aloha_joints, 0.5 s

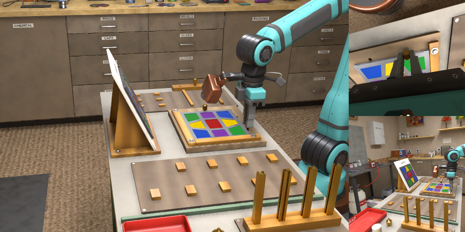R joints -6 -17 125 0 71 22, 467 40 27, 0 0 -100, 28 96 0, 15. Camera 1216 969 571, -43 -80 -41, -89 46 1
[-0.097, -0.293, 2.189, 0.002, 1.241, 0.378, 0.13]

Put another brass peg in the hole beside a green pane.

[-0.102, -0.292, 2.190, -0.005, 1.240, 0.385, 0.27]
